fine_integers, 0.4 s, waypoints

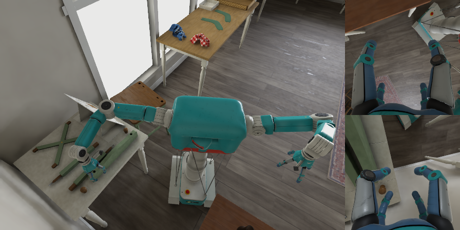R 314 -628 180, 13 26 -96, 98 12 17, 68, tips 0 -41 123, 41 0 123, 0 41 123, -41 0 123. L 271 421 397, 0 0 -100, 0 -100 0, 126, tips 0 73 123, 73 0 123, 0 -73 123, -73 0 123. Base. Camera 716 -153 1302, -62 -5 -78, -9 100 1
31358,-62806,17951,-19902,-22942,-4368,6850,0,-4107,12309,4072,0,12315,0,4083,12342,-4072,0,12315,27061,42084,39741,-31401,-14,11,12610,0,7272,12312,7280,0,12308,0,-7281,12308,-7278,0,12309,0,0,0

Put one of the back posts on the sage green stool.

25358,-75022,15630,-18851,-24896,-512,6865,0,-4128,12312,4057,0,12341,0,4114,12345,-4055,0,12341,27078,42108,39757,-31399,-12,4,12610,0,7272,12312,7281,0,12308,0,-7281,12308,-7278,0,12309,-2,0,0
